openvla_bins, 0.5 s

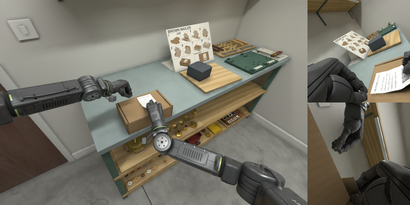R -8 13 657, -1 -35 94, -33 -88 -33, 0, tips 13 35 104, 20 45 105, 5 42 105, -8 36 47, -18 35 43. L -112 -34 653, 34 52 79, -44 83 -35, 0, tips 12 -35 104, 18 -42 105, 3 -41 105, -10 -42 102, -23 -44 92. Base. Head 5 42. Camera 548, 0 -74 -67

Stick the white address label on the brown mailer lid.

128 128 128 128 128 128 0 128 128 128 128 126 127 128 127 128 128 128 128 128 128 128 128 128 128 128 128 128 0 128 128 128 128 128 128 128 128 128 128 128 128 128 128 128 128 128 128 128 128
